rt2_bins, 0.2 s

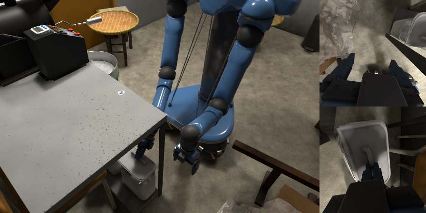R 646 46 396, 54 0 -84, 84 0 54, 9. L 572 286 507, 0 0 -100, 0 -100 0, 94. Camera 1056 561 1431, -52 -47 -71, -68 73 2

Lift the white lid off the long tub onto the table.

0 129 128 133 128 128 128 255 128 128 128 128 128 128 0
